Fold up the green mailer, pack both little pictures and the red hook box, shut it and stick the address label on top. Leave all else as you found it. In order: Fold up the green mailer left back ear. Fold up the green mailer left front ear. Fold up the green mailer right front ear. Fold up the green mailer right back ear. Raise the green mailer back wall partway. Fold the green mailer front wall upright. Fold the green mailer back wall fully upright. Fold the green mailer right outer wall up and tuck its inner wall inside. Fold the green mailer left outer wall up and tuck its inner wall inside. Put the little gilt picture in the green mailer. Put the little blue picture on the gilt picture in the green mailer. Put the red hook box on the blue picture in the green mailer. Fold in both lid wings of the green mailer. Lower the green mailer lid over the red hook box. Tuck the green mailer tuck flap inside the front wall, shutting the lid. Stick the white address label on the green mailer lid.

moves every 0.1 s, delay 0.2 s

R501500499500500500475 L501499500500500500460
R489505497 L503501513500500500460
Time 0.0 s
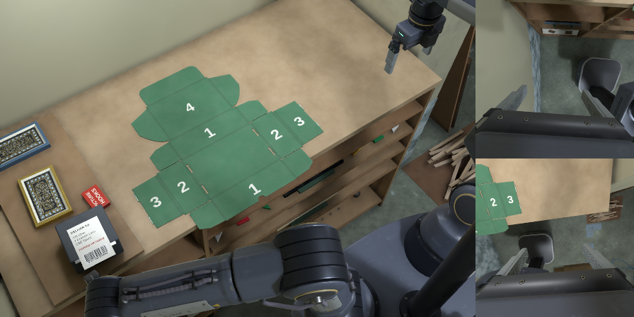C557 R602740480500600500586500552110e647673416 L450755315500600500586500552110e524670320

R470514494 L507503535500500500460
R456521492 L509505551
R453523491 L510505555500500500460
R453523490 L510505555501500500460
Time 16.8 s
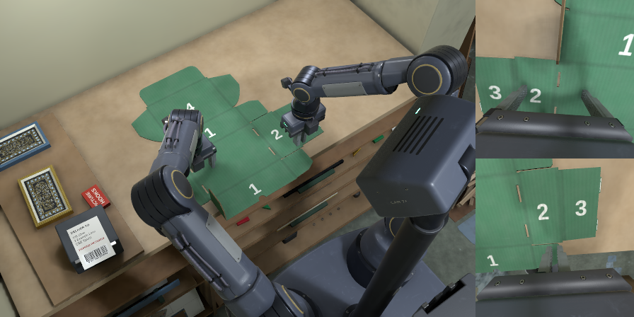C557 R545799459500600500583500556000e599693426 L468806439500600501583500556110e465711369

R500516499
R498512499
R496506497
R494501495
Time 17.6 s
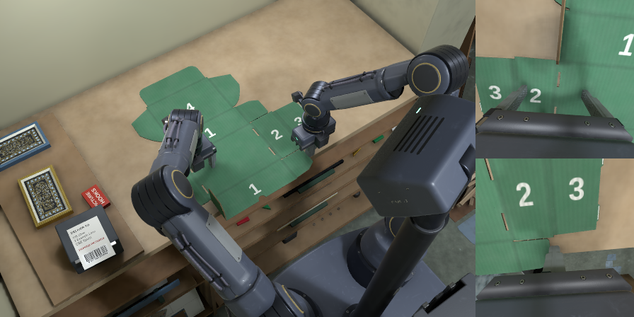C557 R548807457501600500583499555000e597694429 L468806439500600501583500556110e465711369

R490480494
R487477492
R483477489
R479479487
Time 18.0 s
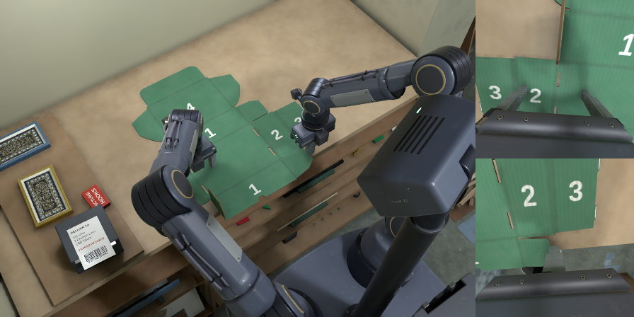C557 R547802456502600501583498555000e598693426 L468806439500600501583500555110e465711369

R474487484
R470496481
R470504480
R473503481
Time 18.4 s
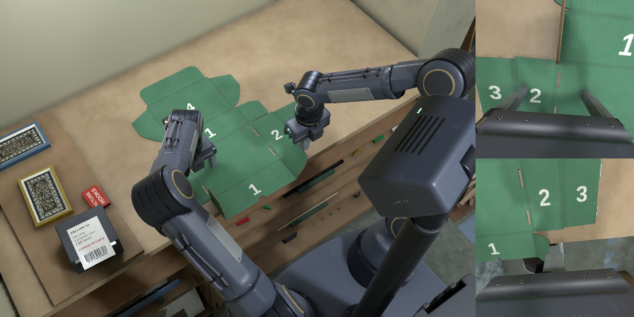C557 R541793452501600501583498555000e598691423 L468806439500600501583500555110e465711369

R475507483
R478512485
R482518488
R486521490
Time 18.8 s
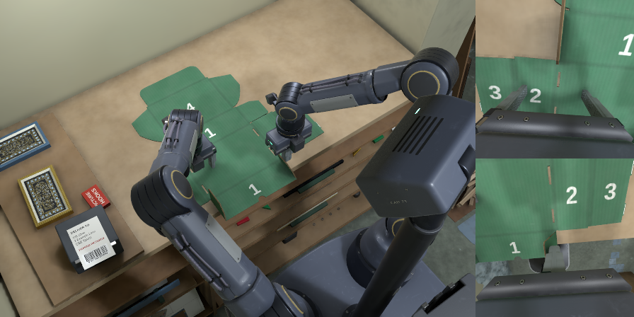C557 R528796444501600500583499556000e588693425 L468806439500600501583500555110e465711369

R491520493
R493514499
R486504518
R479496537
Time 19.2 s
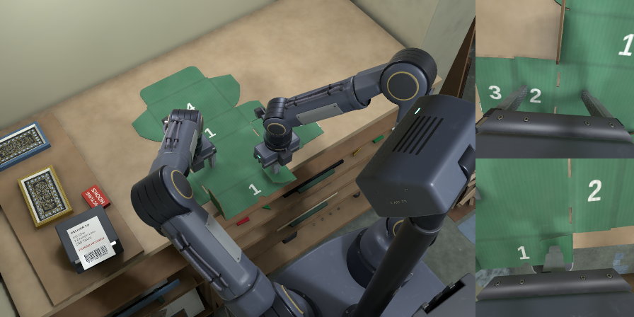C557 R523803440501600500583499555000e582695427 L468806439500600501583500555110e465711369

R489494549
R506490550e509509518
R514489549
R513490549
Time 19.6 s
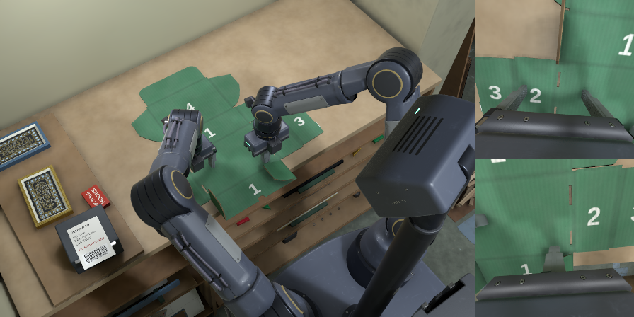C557 R517803452501600500583500556000e577699432 L468806439500600501583500556110e465711369

R508492549
R506492551
R503493551
R501495549
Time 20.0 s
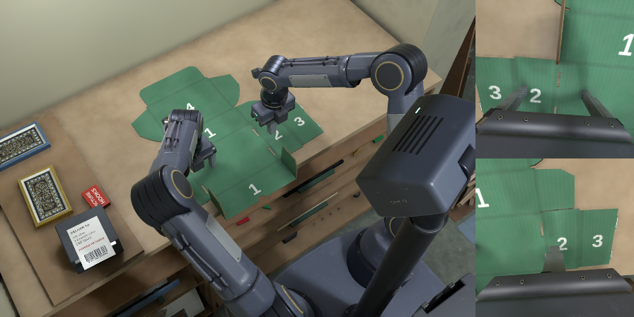C557 R522799473500600500583500556000e581703439 L468806439500600501583500556110e465711369

R495504548
R490514541
R491520524
R496519507
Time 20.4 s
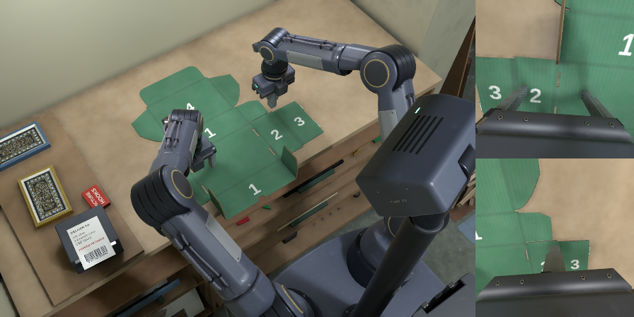C557 R522798494500600500583500556000e578712447 L468806439500600501583500556110e465711369

R499515499
R499511498
R497506497
R494502495
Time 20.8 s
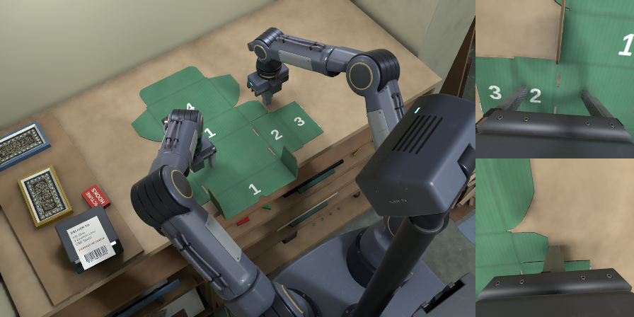C557 R520805501500600500583500556000e573719451 L468806439500600501583500556110e465711369

R494500495
R495498496
R495492496
R493485495
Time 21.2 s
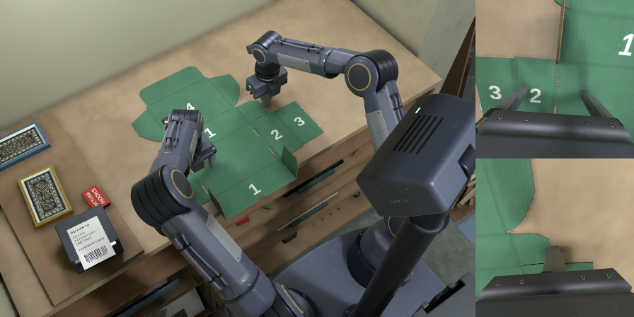C557 R519807500501600501583499555000e572719451 L468806439500600501583500556110e465711369

R490480493
R487478490
R484477488
R480479485
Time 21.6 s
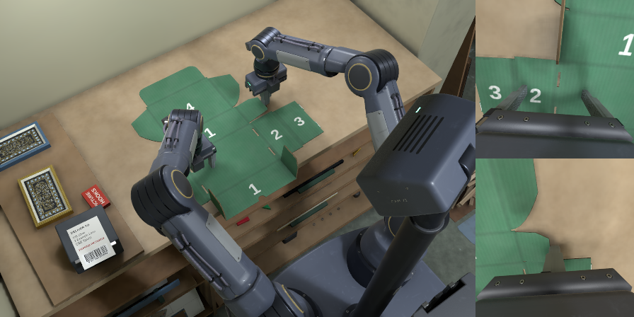C557 R518802500502600501583498555000e572718450 L468806439500600501583500556110e465711369

R475487482
R471496479
R471503479
R473502482
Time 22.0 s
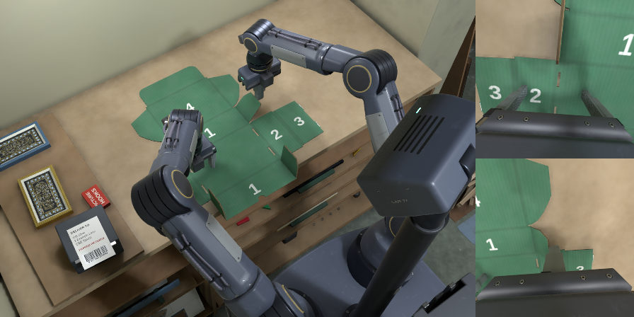C557 R512793496501600501583499555000e569716447 L468806439500600501583500556110e465711369

R475507483
R478513485
R483518487
R487521490
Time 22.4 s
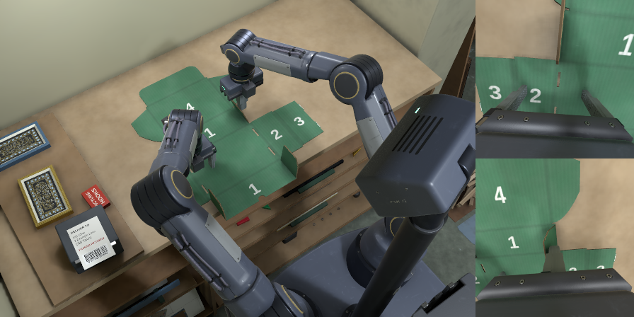C557 R500795488501600500583500556000e562718445 L468806439500600501583500556110e465711369

R491519493
R493514499
R488504514
R481498530
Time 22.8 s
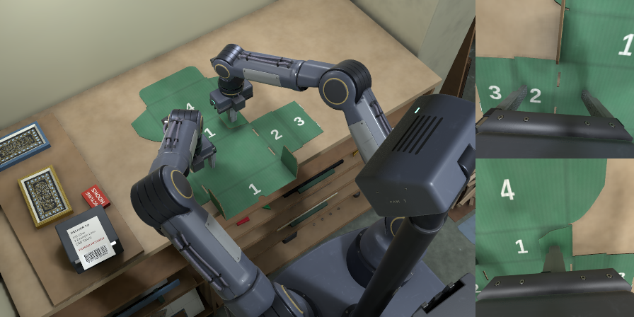C557 R494803484501600500583499556000e557721444 L468806439500600501583500556110e465711369

R484495536
R497489532
R510487526
R521488521
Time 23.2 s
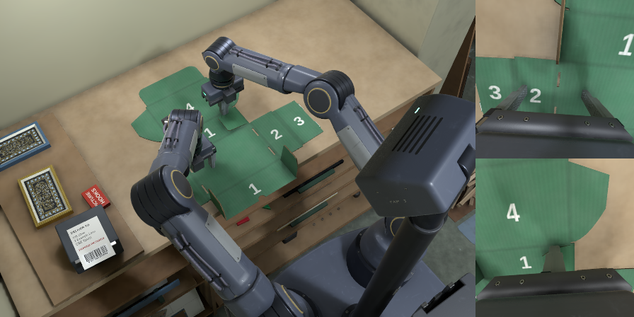C557 R488803493501600500583500556000e550734447 L468806439500600501583500556110e465711369

R522491514
R513495506
hold
hold
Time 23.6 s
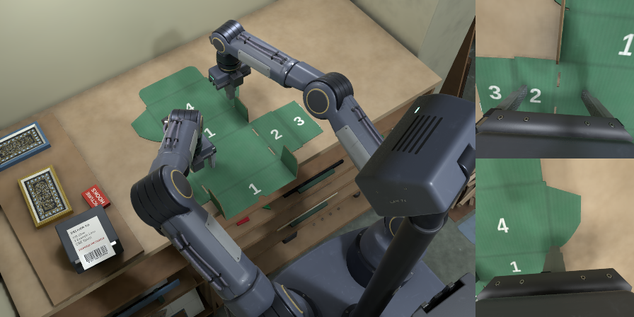C557 R494799502500600500583500555000e552736450 L468806439500600501583500556110e465711369

hold
hold
R501500499 L503513497
R504500493 L503516496498500501500
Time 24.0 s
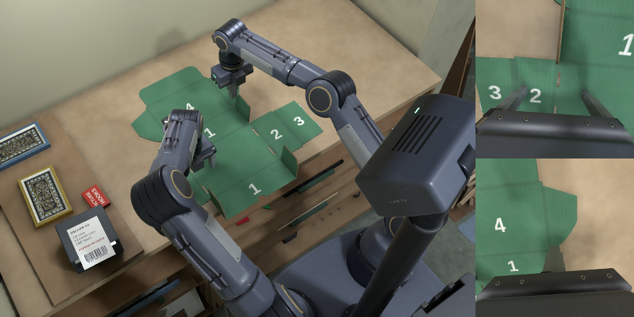C557 R495799503500600500583500556000e552735450 L468806439500600501583500556110e465711369

R507499487 L503519496497500502500
R507495488501500501500 L504520495
R505492491502500502500
R507489490502500502500 L503520495
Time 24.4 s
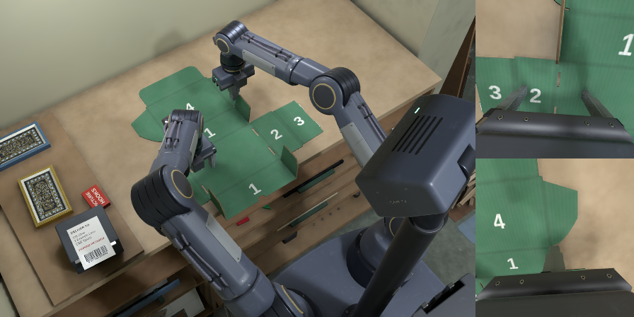C557 R496798500500600500583500556000e555731449 L468806439499600501583500556110e465711370

R509486487503500502500
R512485483504500502500e523472491
R513487480504499502500e525471489 L502520496
R515490477504499503500
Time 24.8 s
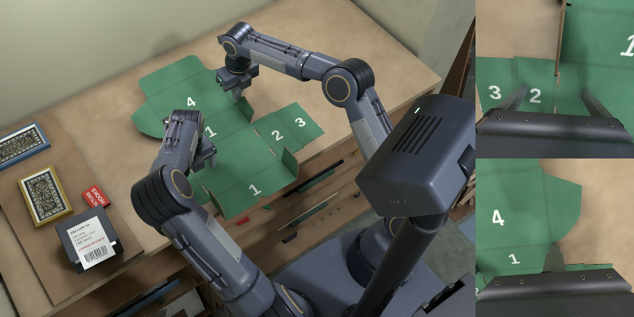C557 R498794497496600506583500555000e561721446 L469806439499600501584500555109e465711369

R516494476504500503500
R516499474504500503500
R515503473504500502500
R515508473504500502500
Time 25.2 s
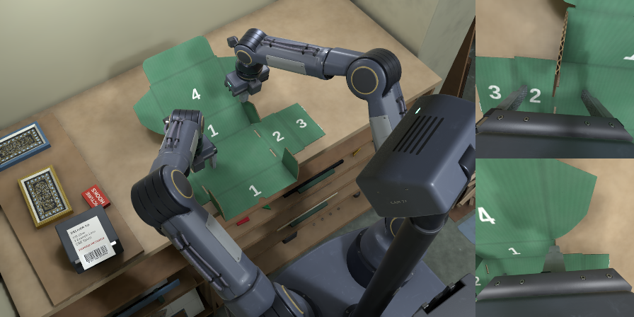C557 R504787488490598515583500556000e574705439 L469806439500600501584500554109e465711370

R514512475503500502500
R510506485501500502500
R506496492
R514487485498500498500
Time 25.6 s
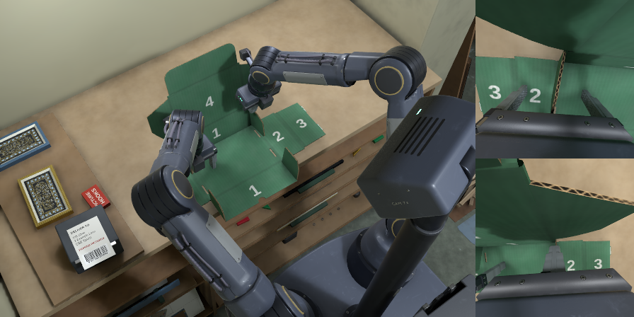C557 R509787479486597522583500556000e580699433 L469806439499600501584500554109e465711370

R525484470496500497500
R530489460495500497500
R530495457494500496500
R530499455494500496500
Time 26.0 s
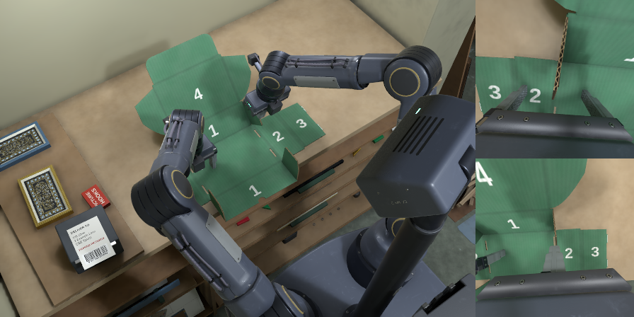C557 R515784471487597520583500556000e587695428 L469806439500600501584500554109e465711370

R530500456494500496500
R530500455495500496500
R530502456495500496500
R527509460494500496500
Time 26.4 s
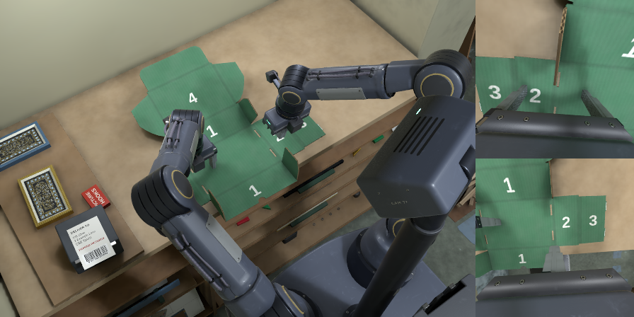C557 R528782453492599512583500556000e597690420 L469806439499600501584500554109e465711370

R522520467494500497500
R514535479494500497500
R507544491495500496500
R501531499
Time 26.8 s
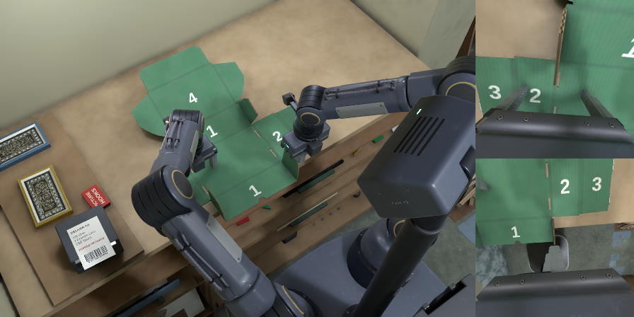C557 R539786436497600505583500556000e605688414 L469806439499600501584500554109e465711370

R500512500
hold
hold
hold
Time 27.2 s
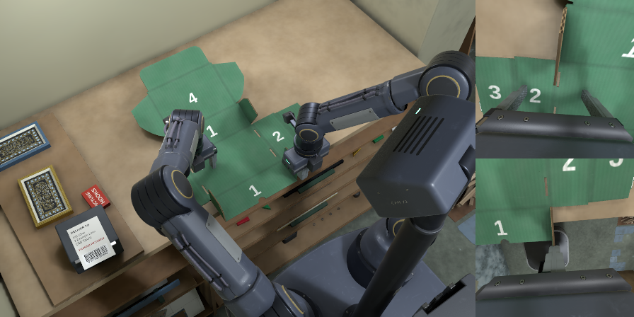C557 R540799434500600500583500556000e598690419 L469806439499600501584500554109e465711370

hold
R499500501
hold
R499500501
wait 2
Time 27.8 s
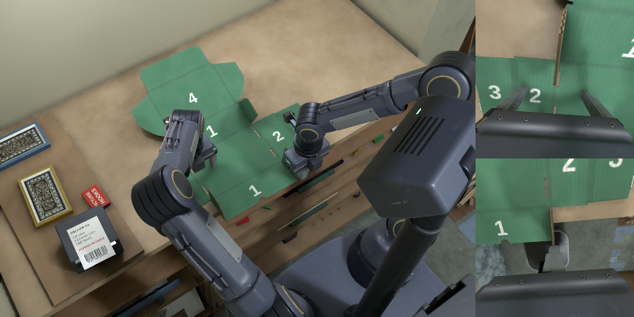C557 R540798434500600501583500556000e598690419 L469806439499600501584500554109e465711370

hold
R496501503499502500500
R492500506499503500500
R492496508
R493490509
R492485513
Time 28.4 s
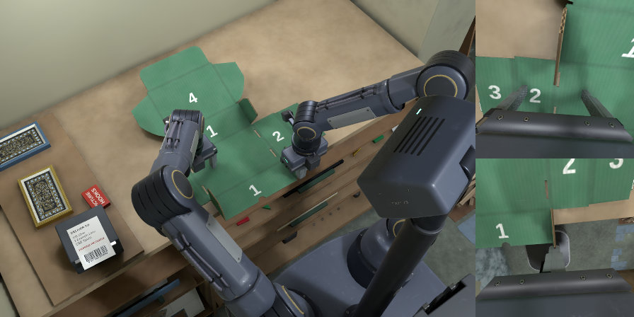C557 R539798435501600499584500554000e596690420 L469806439499600501584500555109e465711370

R489483518
R486484522
R483487525 L501520495498500502500
R481492527 L501518496504501506500
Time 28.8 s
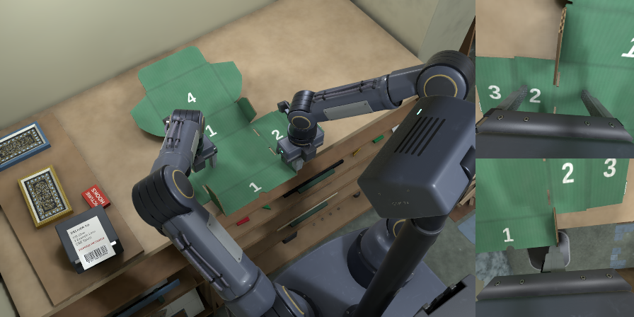C557 R536793439501600499584500554000e597690420 L469806439499600501583500556109e465711370

R481498527 L501516496510501509500
R481505525 L500515497514502511500
R482510523 L499513497515502512500
R485513518 L499512498515503511500
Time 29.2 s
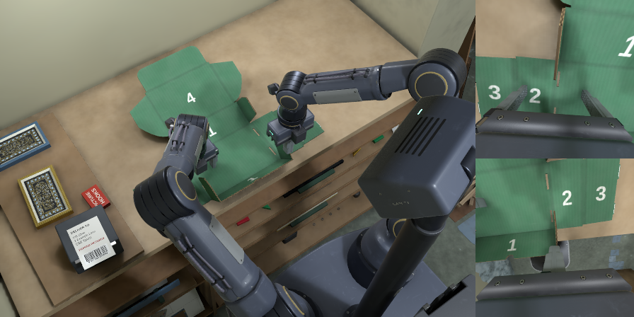C557 R530787448501600499584500554000e593692423 L469806439493599510583500556109e467707367

R489515513 L499511498514503510500
R494513506 L499511498509503506500
R498510502 L501512496505502503500
R500502498 L500515497
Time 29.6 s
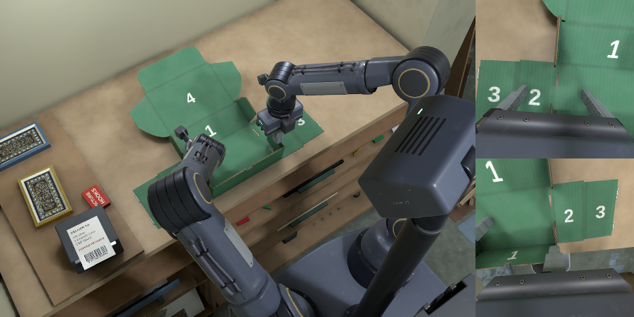C557 R524788456500600500584500554000e587694428 L469805439478592533584500555110e474700362

R499494501 L500517497499501500500
R491485516500500500500 L500517497499501500500
R482480534501500501500
R475486545
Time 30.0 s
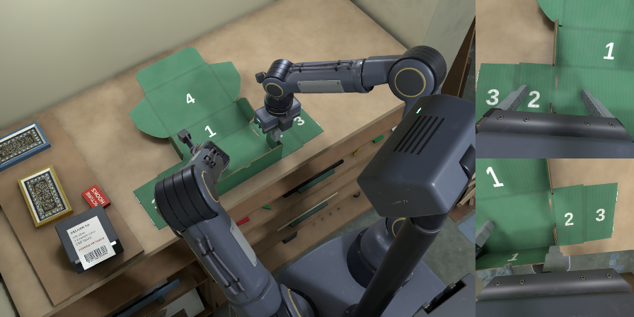C557 R523788457500600500584500554000e587695428 L469805439475589538584500555110e477698362

R472496546501500501500
R470500547502500501500
R470500547
R470500546502501501500
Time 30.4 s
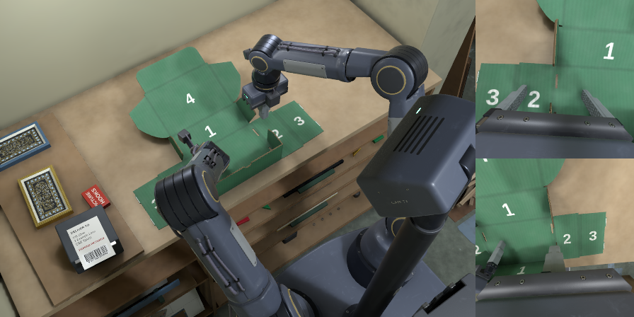C557 R514782473499600501584500554000e578701434 L469805439475589538584500555110e477698362

R471504546
R478520534502500501500
R486535523
R493527510
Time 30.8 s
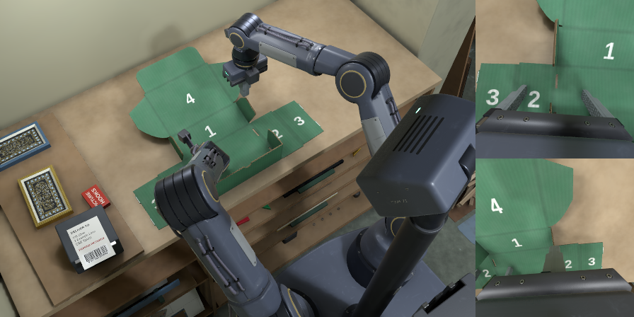C557 R502783493498600502585500553000e564715443 L469805439475589538584500555110e477698362

R498509503501500501500
hold
R500500500
R500500498
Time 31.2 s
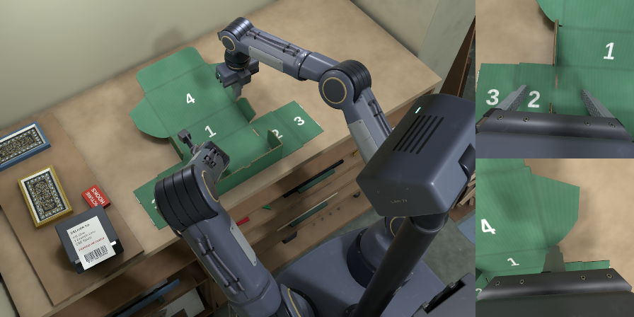C557 R498793499498600504584500554000e558724447 L469805439475589538584500555110e477698361

R502499491502498501500
R506496484503496502500
R510492479504497503500
R514490477505499503500e528469486 L500517496499501500460
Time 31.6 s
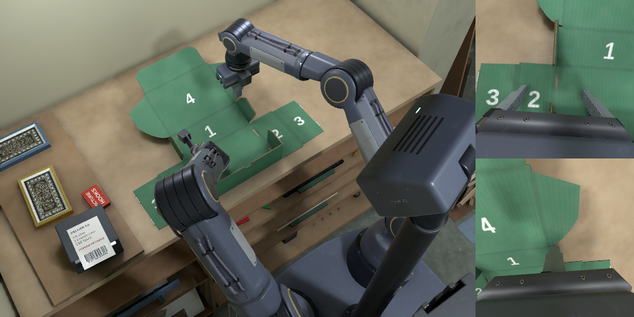C557 R498793498497600505584500554000e560722446 L469805439475589538584500555110e477698361

R516491476506500504500 L500515496499501500460
R516496475505500504500 L500514496499501500460
R516502473505500503500 L500513497
R514506473505500503500
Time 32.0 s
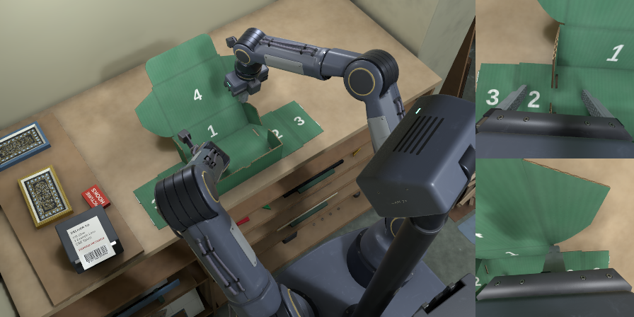C557 R503788489491599513582500557000e571709440 L469805439475589538584500555110e477698361

R509507482503500502500 L499514496499500500460
L499514497499500500460
L499514497499500500460
L499514497499500500462
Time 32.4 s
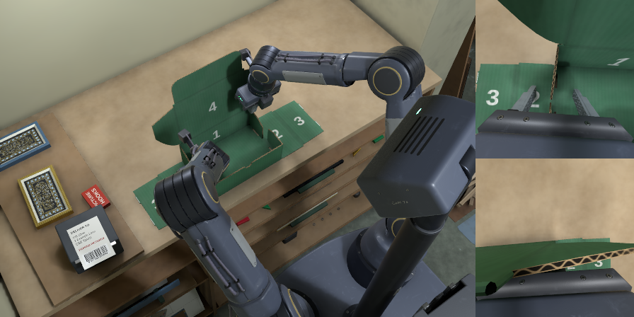C557 R508788480485597521582500557000e579700433 L469805439476589538584500554060e477698361

hold
hold
hold
L498513497500499501500
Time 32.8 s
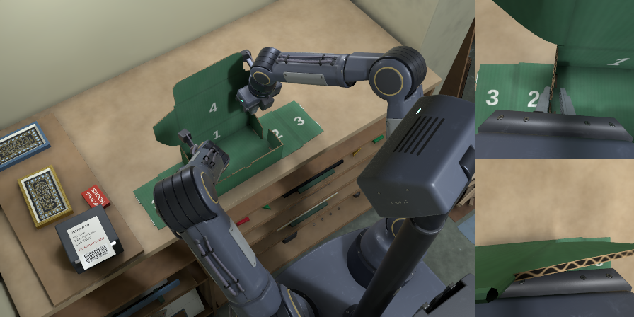C557 R508788480485597520582500557000e579700433 L469805439476589538585500553018e477698361

L498513497500499501483
hold
hold
hold
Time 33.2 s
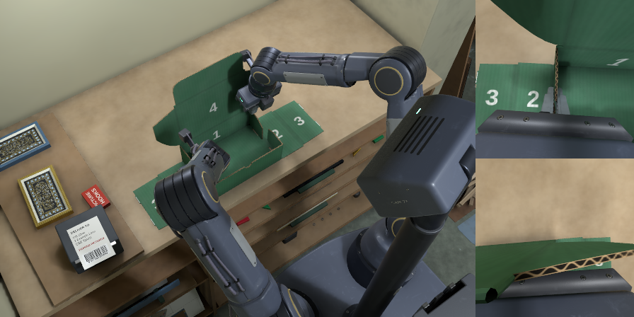C557 R508788480485597520582500557000e579700433 L469805439476589538584500554003e477698361

R501503500 L498514496
R501495500 L498515496
R504487501499500499500 L498517496
R519488505497500498500
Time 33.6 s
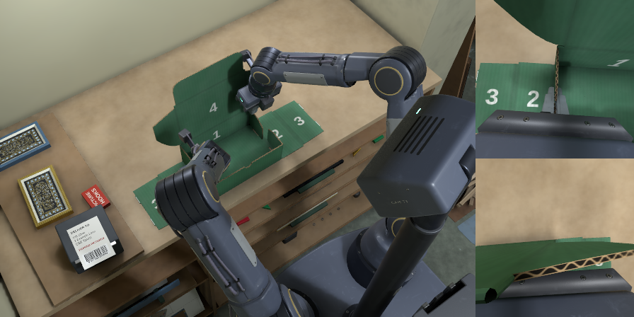C557 R508788480486597520582500557000e579700433 L469805439475589538584500555003e477698362

R538498510495500497500
R549504513495500496500
R550505513495500496500
R550505513494500496500
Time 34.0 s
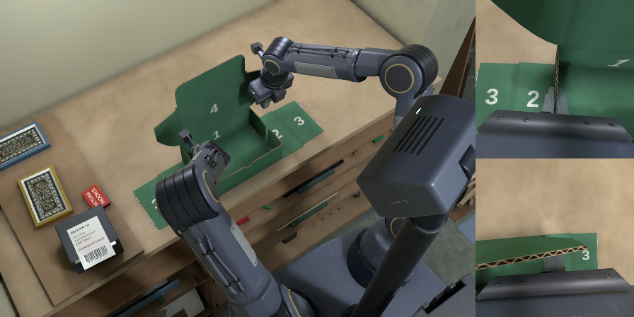C557 R519785483489598516582501557000e584699433 L469805439475589538584500555003e477698362

R550506513494500496500
R548510513495500496500
R544517513495500496500
R532529511494500496500
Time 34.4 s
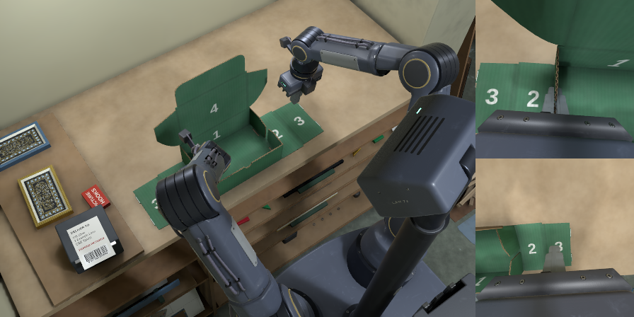C557 R540788489494600508582501557000e594698434 L469805439475589538584500555003e477698362

R518537507495500496500
R508528503497500497500
R502510500
hold
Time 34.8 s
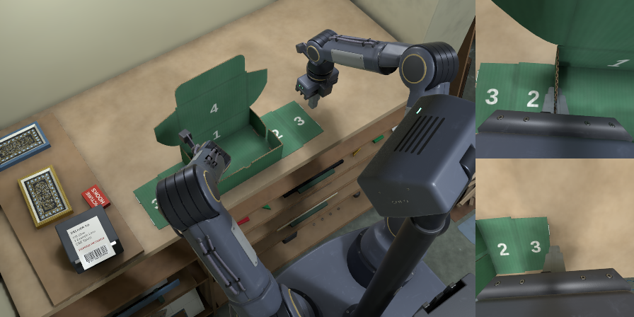C557 R552801493500600500582501557000e596703441 L469805439475589538584500555003e478698361

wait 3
R499500499
R499500498
hold
R499499499
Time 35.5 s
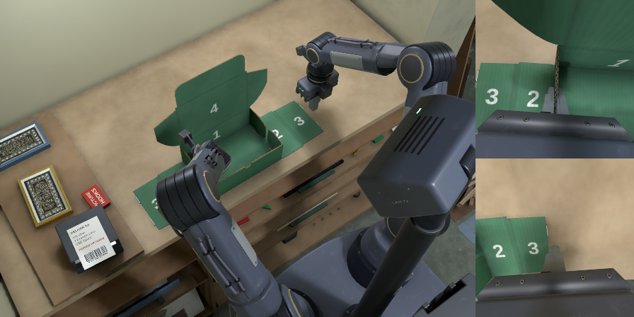C557 R552801493500600500582500557000e596703441 L469805439475589538584500555003e478698362

hold
hold
R499508499
R499515498
R499517498
